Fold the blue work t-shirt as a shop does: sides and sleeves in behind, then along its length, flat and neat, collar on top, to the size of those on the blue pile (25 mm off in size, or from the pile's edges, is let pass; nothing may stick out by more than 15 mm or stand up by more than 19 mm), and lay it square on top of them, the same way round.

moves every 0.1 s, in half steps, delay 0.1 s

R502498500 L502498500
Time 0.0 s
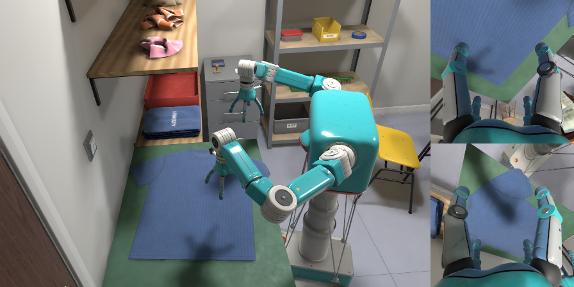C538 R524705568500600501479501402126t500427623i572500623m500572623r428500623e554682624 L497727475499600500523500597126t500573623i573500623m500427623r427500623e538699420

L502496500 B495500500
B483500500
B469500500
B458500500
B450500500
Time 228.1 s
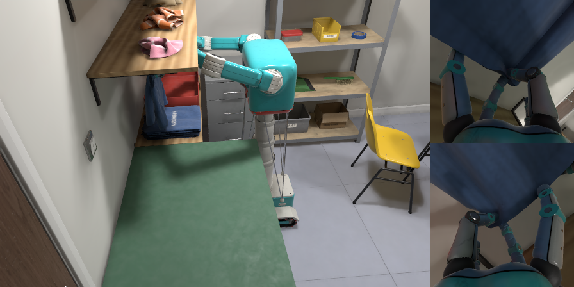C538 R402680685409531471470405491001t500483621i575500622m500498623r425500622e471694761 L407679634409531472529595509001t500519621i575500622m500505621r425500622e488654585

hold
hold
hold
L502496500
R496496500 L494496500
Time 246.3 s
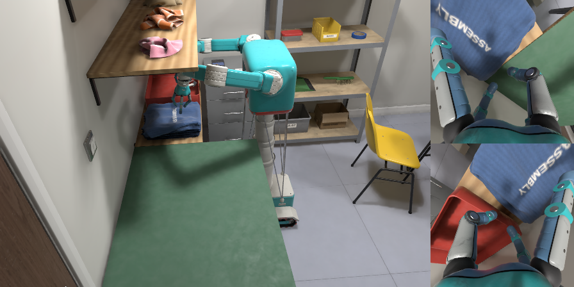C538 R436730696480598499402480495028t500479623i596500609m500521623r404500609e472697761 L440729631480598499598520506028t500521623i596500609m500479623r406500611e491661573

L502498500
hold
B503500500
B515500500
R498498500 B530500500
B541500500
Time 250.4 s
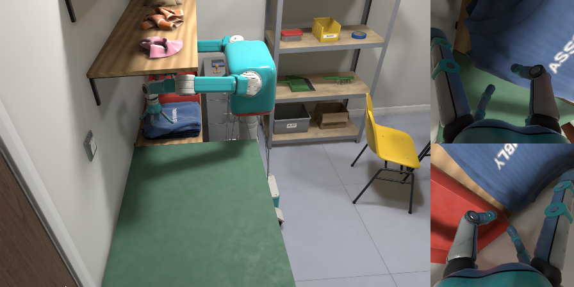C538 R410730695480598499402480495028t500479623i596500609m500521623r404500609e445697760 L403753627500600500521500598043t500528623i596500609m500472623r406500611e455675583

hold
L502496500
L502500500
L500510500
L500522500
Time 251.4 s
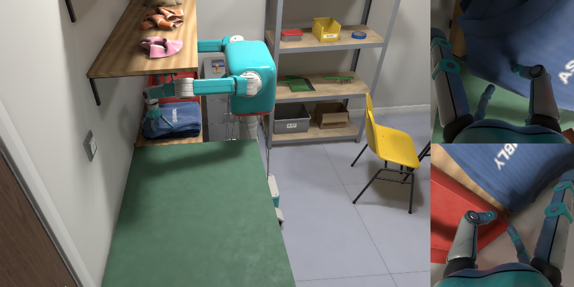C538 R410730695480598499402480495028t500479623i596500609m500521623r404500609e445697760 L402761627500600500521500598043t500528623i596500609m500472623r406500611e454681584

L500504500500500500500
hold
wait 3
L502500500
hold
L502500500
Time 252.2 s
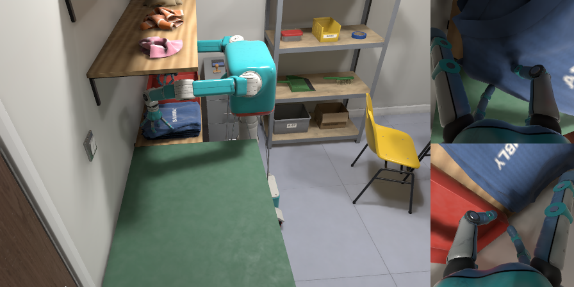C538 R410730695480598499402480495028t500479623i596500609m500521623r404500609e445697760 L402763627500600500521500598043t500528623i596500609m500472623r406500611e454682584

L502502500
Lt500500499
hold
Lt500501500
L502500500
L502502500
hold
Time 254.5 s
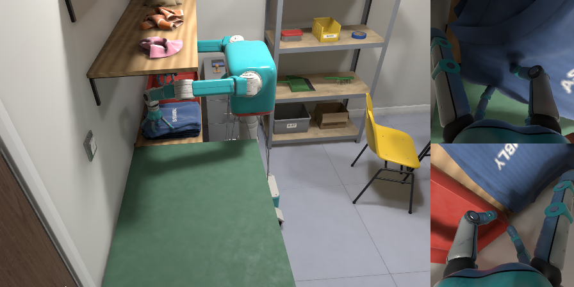C538 R410730695480598499402480495028t500479623i596500609m500521623r404500609e445697760 L402764630500600500520500598041t500526623i596500609m500472623r407500611e453683586

L502500512t500506501r498500498
L502500512
L502500512t500506501
L502500510t500506501r498500498
hold
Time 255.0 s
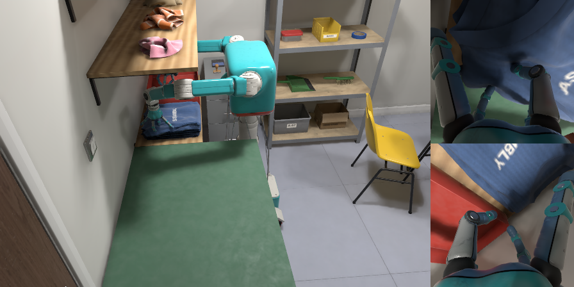C538 R410730695480598499402480495028t500479623i596500609m500521623r404500609e445697760 L402764632500600500521500598043t500528623i596500609m500471623r408500612e452683588

Lr498500498
Lm500502500r498500498
Lr498500498
hold
Lm500503499
hold
Lr496500497
Lt500504501
hold
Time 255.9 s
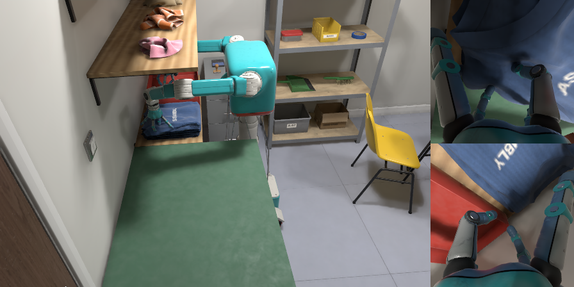C538 R410730695480598499402480495028t500479623i596500609m500521623r404500609e445697760 L402764632500600500520500598044t500529623i596500609m500471623r409500613e452683588

Lm500503500r497500497
Lr497500497
Lr497500497
Lt500503501
Lm500503499
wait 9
Lt500502502
hold
L502502504
L502504502t500503501
L502504502m500502499
Lt500504500
hold
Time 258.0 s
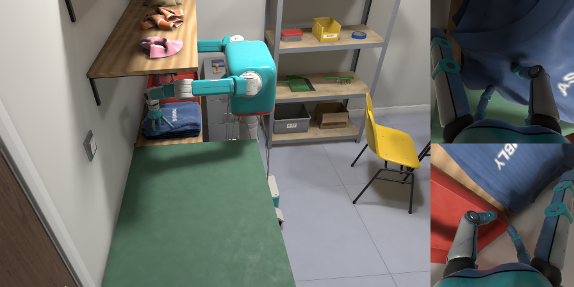C538 R410730695480598499402480495028t500479623i596500609m500521623r404500609e445697760 L402764632500600500521500598043t500528623i596500609m500471623r407500611e452683588

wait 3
Lt500497501m500505500
Lt500496500
Lt500496500
Lt500495500m500503500
Lt500495500m500502499
Lt500497500m500502499
Lt500492497m500514495r498500498
Lt500483492i497500502m500528488r501500500
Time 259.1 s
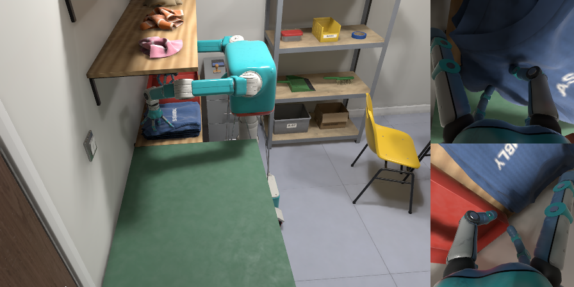C538 R410730695480598499402480495028t500479623i596500609m500521623r404500609e445697760 L402764633500600501521500598040t500524624i596500609m500470624r406500611e452683588

Lt500476486i494500505m500538478r503500502
Lm500534479r504500503
L502500502t500486492i495500504m500522486r504500503
Lt500487493i495500504m500520488
L500502500i494500504r502500501
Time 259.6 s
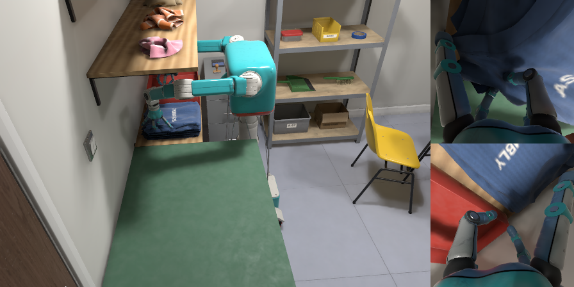C538 R410730695480598499402480495028t500479623i596500609m500521623r404500609e445697760 L402765633500600500521500598007t500510617i590500613m500490616r413500616e452684588

L500504500t500485491i494500504m500522486
Lt500483490m500523485
Li496500502m500524484
Lt500482489
Li497500502m500525483r498500499
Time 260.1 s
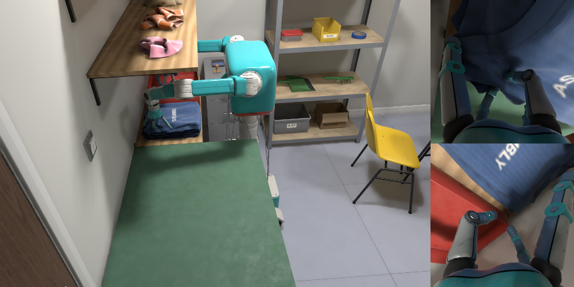C538 R410730695480598499402480495028t500479623i596500609m500521623r404500609e445697760 L402765633500600500521500598006t500510620i583500618m500490618r417500619e452684588

Li496500502m500525482
hold
Lt500482488i498500501
L502502500i498500501
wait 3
L502496500504500498500
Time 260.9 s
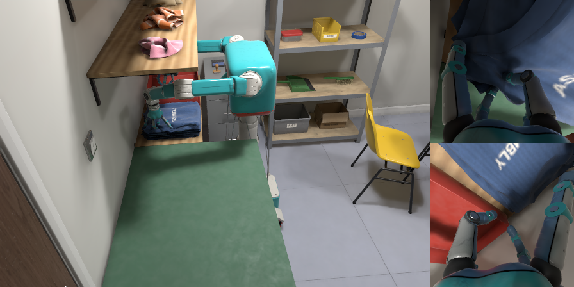C538 R410730695480598499402480495028t500479623i596500609m500521623r404500609e445697760 L402765633500600500521500598006t500509620i577500622m500490619r415500618e452684588

L502486500510500498500
L500478502514500499500m500526481
L500470504518500497500
L502470504522500495500
L502476504526500495500
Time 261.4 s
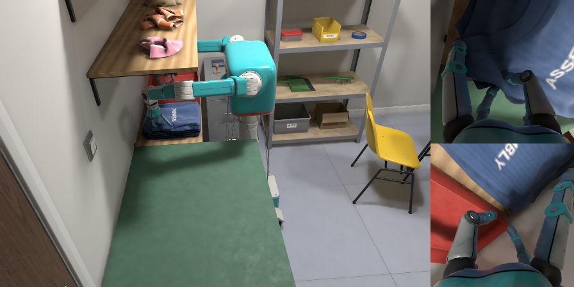C538 R410730695480598499402480495028t500479623i596500609m500521623r404500609e445697760 L402760634502599512520487597005t500510620i577500622m500491619r415500618e453683584

L500480504528500495500t500481487
L500482504530500493500
L502484502532500493500
L502486502532500495500
L500488502530500495500
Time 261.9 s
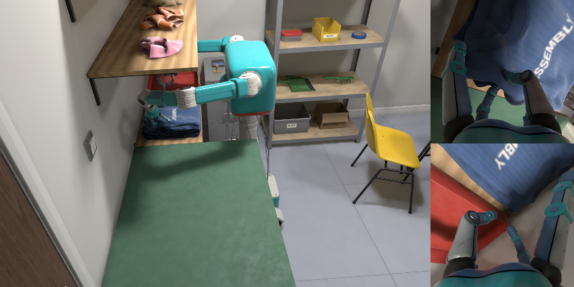C538 R410730695480598499402480495028t500479623i596500609m500521623r404500609e445697760 L402756635508592539519460590005t500510621i577500622m500492619r415500618e456688576

L502490504530500493500t500480486
L502492504528500493500
L502494502524498495500m500524481
L502496500520498497500
L502496500516500499500
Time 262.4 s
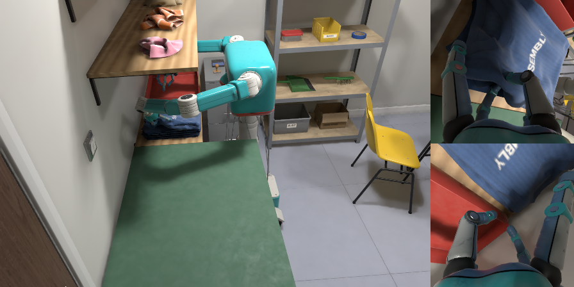C538 R410730695480598499402480495028t500479623i596500609m500521623r404500609e445697760 L402753637513578561516437576004t500510621i577500622m500492619r415500618e458696571

hold
hold
hold
hold
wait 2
L502498504506500498500
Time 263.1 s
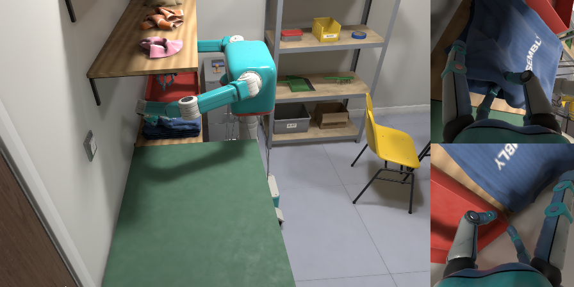C538 R410730695480598499402480495028t500479623i596500609m500521623r404500609e445697760 L402753637514575565516433573004t500510621i577500622m500492619r415500618e459699571

L500498508512500496500
L500498512516500497500
L499498514520500497500m500524482
L501500514524500495500
L500500512526500495500
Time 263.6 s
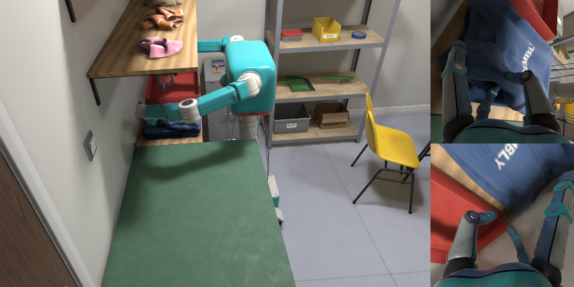C538 R410730695480598499402480495028t500479623i596500609m500521623r404500609e445697760 L401753640516564575513423563004t500511621i577500622m500493618r415500618e459704572

L500500512526500495500
L500502512524500495500
L502510512520500497500
L502518508516498497500
L504520506512498496500t500479485
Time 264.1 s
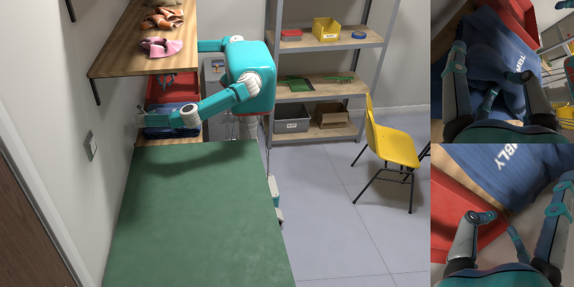C538 R410730695480598499402480495028t500479623i596500609m500521623r404500609e445697760 L401755643519546587509411545004t500511622i577500622m500493618r415500618e459713576

L504518504508500498500
hold
L502500502502500500500
hold
L502498500
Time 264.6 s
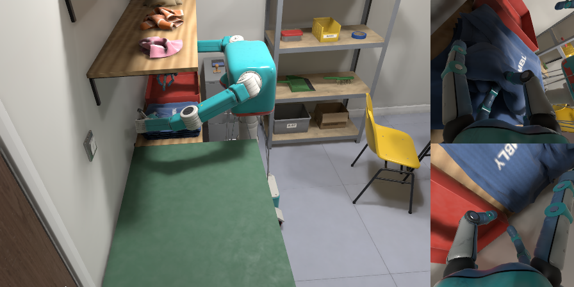C538 R410730695480598499402480495028t500479623i596500609m500521623r404500609e445697760 L401758644519540589508408540004t500511622i577500622m500494618r415500618e459717579

hold
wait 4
L500498494
L500498488
L503498484500500502500
L503500480
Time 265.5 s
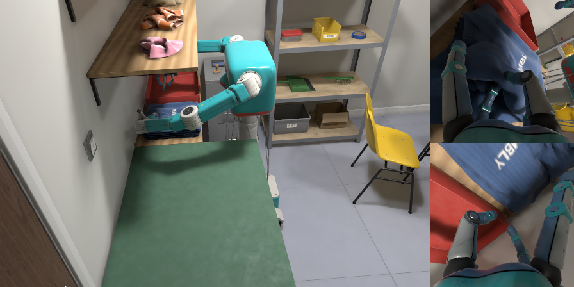C538 R410730695480598499402480495028t500479623i596500609m500521623r404500609e445697760 L401758642519540589508409540004t500511622i577500622m500494618r415500618e459717579

L503502476
L503502472
L503502472498500500500
L501504472496500502500
L501506474494500502500
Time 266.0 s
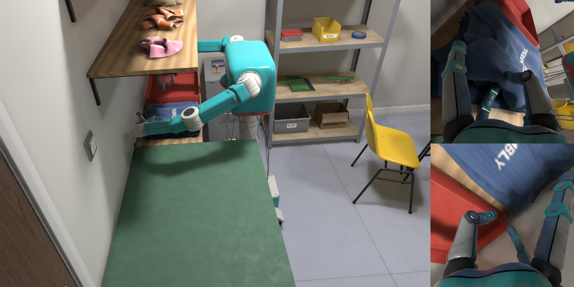C538 R410730695480598499402480495028t500479623i596500609m500521623r404500609e445697760 L401760635519542589509409541004t500511622i577500622m500494618r415500618e460718576

L503506476494500500500
L503506476496500502500
L503508478496500502500
L503506484496500500500
L502504488496500500500
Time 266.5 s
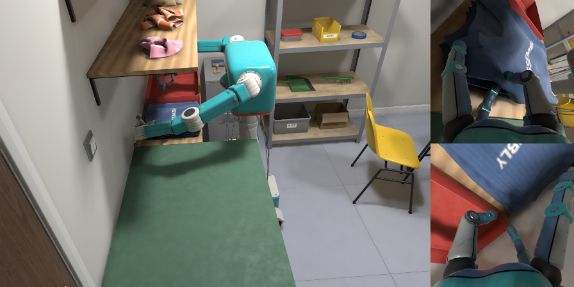C538 R410730695480598499402480495028t500479623i596500609m500521623r404500609e445697760 L401763629518546587510411545004t500511622i577500622m500493618r415500618e461717575

hold
hold
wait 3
L502500500
L502502500
L502502500
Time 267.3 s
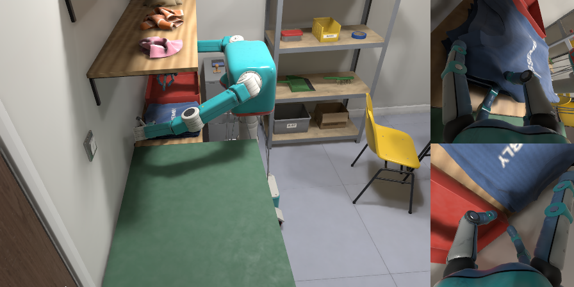C538 R410730695480598499402480495028t500479623i596500609m500521623r404500609e445697760 L401764628518547586510412546004t500511622i577500622m500493618r415500618e461717575

L502502500
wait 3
Lt500479486m500522483
Lt500487491i506500497m500514491r497500497
Lt500501499i511500493m500497501r496500497
Lt500511501i517500488m500485504r491500493
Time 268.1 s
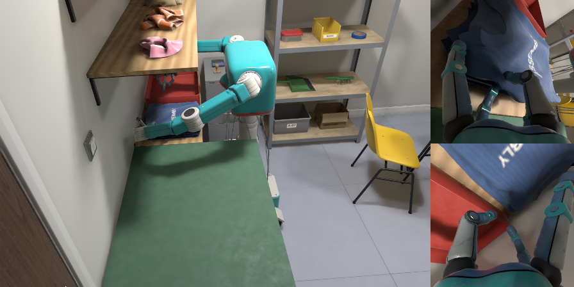C538 R410730695480598499402480495028t500479623i596500609m500521623r404500609e445697760 L401764628518547586510412546004t500511622i578500621m500493618r415500618e461718575

Lt500511501i514500490m500483504
L502498502t500510501m500483504
Lt500505501i505500496m500483505
Lt500501500m500482505
Lt500498500m500481506r497500497
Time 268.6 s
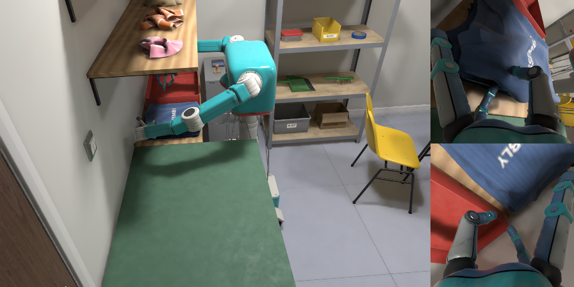C538 R410730695480598499402480495028t500479623i596500609m500521623r404500609e445697760 L401764628518547586510412546026t500525623i596500609m500485620r408500612e461718575

Lt500498500m500480506r497500497
Lm500479506
Lm500479506r498500498
Lm500478506
Lm500477506
Lm500476505
Lm500476505r496500497
Lm500475505
L502506496m500474505
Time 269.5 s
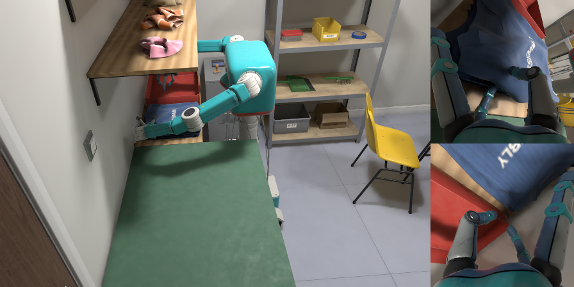C538 R410730695480598499402480495028t500479623i596500609m500521623r404500609e445697760 L401763628518547587510412546028t500523623i596500608m500481622r409500613e461717575

L502508488r497500497
L503508480m500473505r497500497
L501510468498500500500m500473505r497500497
L499498470498500500500m500495501
L499488470494500502500m500514497
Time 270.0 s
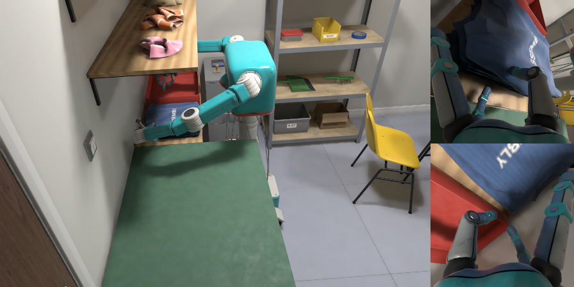C538 R410730695480598499402480495028t500479623i596500609m500521623r404500609e445697760 L401765623518547586510412546052t500523623i596500608m500457627r407500611e461718575

L499484470490500502500m500519497
L499482474492500502500m500515497
L501484482494500502500m500508498
L502490490
hold
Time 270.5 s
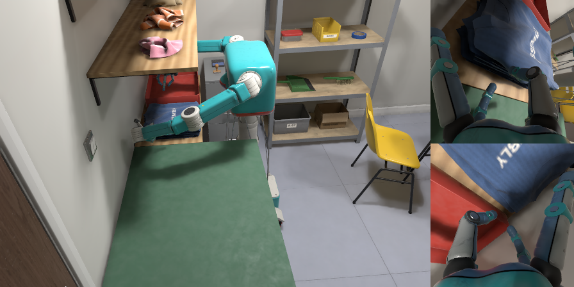C538 R410730695480598499402480495028t500479623i596500609m500521623r404500609e445697760 L400762616517553583511415552033t500523623i596500608m500476624r407500611e461714572

hold
L502494502
L506482500496502504500e503478482
L510466498490504508500e509462464
L516452497484506511500
L522446497479508513500
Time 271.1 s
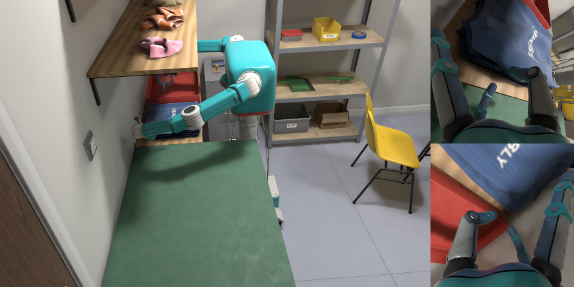C538 R410730695480598499402480495028t500479623i596500609m500521623r404500609e445697760 L401759616517557581514418555032t500523623i596500608m500477623r407500611e462710568

L524450497477510515500
L526456499475514515500
L528462501475516515500
L530466503473516517500
L530470505473516517500
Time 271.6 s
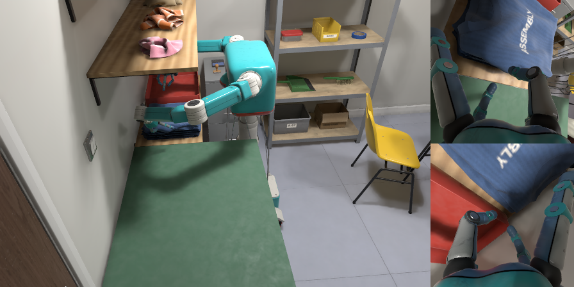C538 R410730695480598499402480495028t500479623i596500609m500521623r404500609e445697760 L408747615515575564532435569032t500523623i596500608m500477623r407500611e467695557

L530470509473516517500
L532472513473516517500
L531474515473518517500
L531478517475518515500
L533482517475516515500
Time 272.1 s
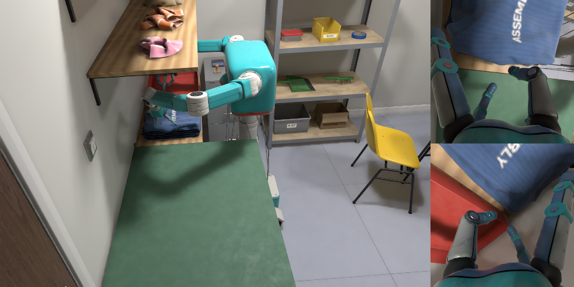C538 R410730695480598499402480495028t500479623i596500609m500521623r404500609e445697760 L416741617509591541552461576032t500523623i596500608m500477623r407500611e470683554

L531486519475514515500
L529490519479512513500
L523494517484510509500
L518496511488508508500
L510496506494506504500
